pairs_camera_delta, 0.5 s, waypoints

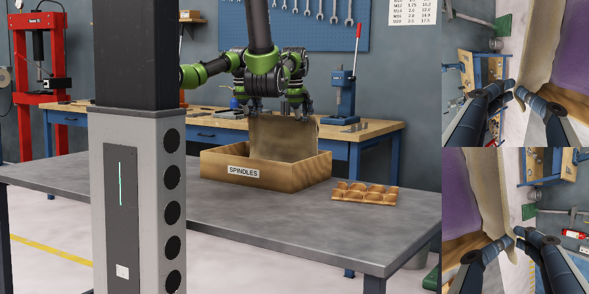R 307 -111 1990, 41 61 68, 42 -79 45, 0, tips 0 -12 144, 12 5 147, -12 4 147. L 133 -134 2113, 41 61 68, -42 79 -45, 1, tips 0 9 145, 12 -8 148, -12 -9 147. Base. Camera 458, 0 -99 -17

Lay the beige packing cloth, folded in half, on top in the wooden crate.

R: position x=-78 y=+97 z=-92 rotation rx=-9.9 ry=-1.2 rz=+7.1 thumb thumb_x=+0 thumb_y=+18 thumb_z=-9 index index_x=+0 index_y=-16 index_z=-8 middle middle_x=+0 middle_y=-17 middle_z=-8 | L: position x=-78 y=+98 z=-92 rotation rx=-9.9 ry=-1.4 rz=+7.1 grip=-1 thumb thumb_x=+0 thumb_y=-20 thumb_z=-10 index index_x=+0 index_y=+18 index_z=-9 middle middle_x=+0 middle_y=+15 middle_z=-7 | base forward=+0 left=+0 turn_left=+0.0
